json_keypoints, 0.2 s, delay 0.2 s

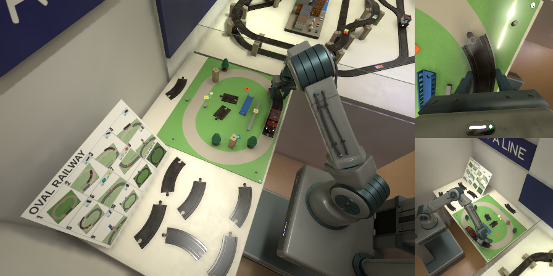R 354 -461 832, 0 0 -100, -92 -39 0, 51. Base. Camera 398 340 1617, 20 -47 -86, -91 -42 2
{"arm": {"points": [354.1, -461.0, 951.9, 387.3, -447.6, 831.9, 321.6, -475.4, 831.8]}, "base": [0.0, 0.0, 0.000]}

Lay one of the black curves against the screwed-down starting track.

{"arm": {"points": [354.5, -462.3, 947.2, 383.0, -449.0, 827.4, 326.4, -473.6, 827.1]}}
